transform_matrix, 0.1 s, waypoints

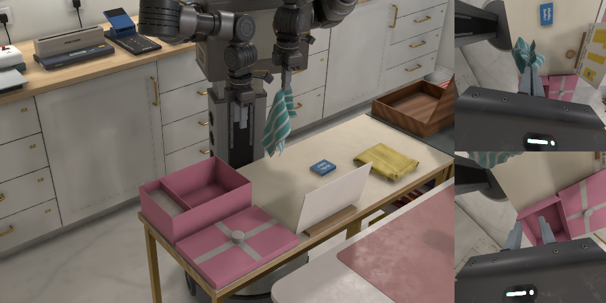R 368 -143 252, 0 0 -100, 99 12 0, 34. L 311 24 317, 0 0 -100, 100 6 0, 2. Base. Camera 1736 -581 1053, -81 24 -54, 28 96 -1
right matrix: -0.121 0.993 -0.005 0.368 0.993 0.121 -0.004 -0.143 -0.003 -0.005 -1.000 0.252; gripper: 0.034
left matrix: -0.056 0.998 -0.002 0.311 0.998 0.056 -0.002 0.024 -0.002 -0.002 -1.000 0.317; gripper: 0.002
base: 0.000 0.000 0.000

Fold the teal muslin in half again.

right matrix: -0.110 0.994 0.002 0.368 0.994 0.110 0.004 -0.145 0.004 0.002 -1.000 0.252
left matrix: -0.043 0.999 -0.005 0.312 0.999 0.043 0.001 0.021 0.001 -0.005 -1.000 0.318; gripper: 0.005
